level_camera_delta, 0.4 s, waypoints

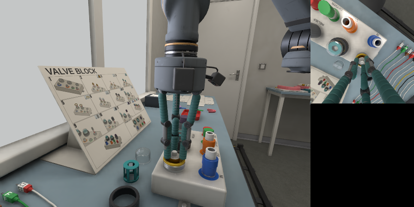R 50 178 313, 1 100 0, 84 -1 -54, 23. Camera 269, 1 22 97, 100 -3 0

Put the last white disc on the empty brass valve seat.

R496481501500480500500
